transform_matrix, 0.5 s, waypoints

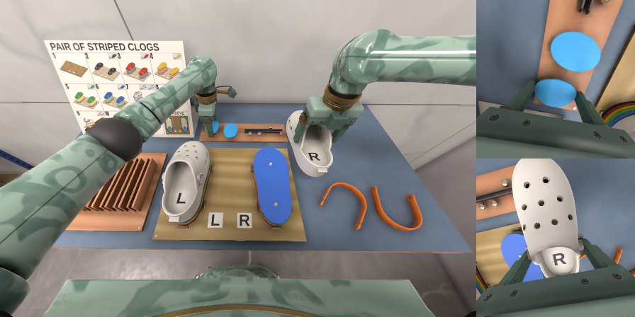R 490 -221 117, 1 0 -100, 0 -100 0, 96. L 643 103 18, 0 0 -100, -100 1 0, 78. Base. Head 0 55. Camera 180 0 457, 57 0 -82, 0 -100 0
right matrix: 1.000 0.001 0.011 0.490 0.001 -1.000 0.000 -0.221 0.011 0.000 -1.000 0.117; gripper: 0.096
left matrix: -0.009 -1.000 0.000 0.643 -1.000 0.009 0.002 0.103 -0.002 0.000 -1.000 0.018; gripper: 0.078
base: 0.000 0.000 0.000
head: 0.001 0.960

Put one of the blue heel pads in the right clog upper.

right matrix: 1.000 0.005 0.007 0.400 0.005 -1.000 0.003 -0.131 0.007 -0.003 -1.000 0.117; gripper: 0.090
left matrix: -0.005 -1.000 -0.001 0.613 -1.000 0.005 0.005 0.093 -0.005 0.001 -1.000 0.068
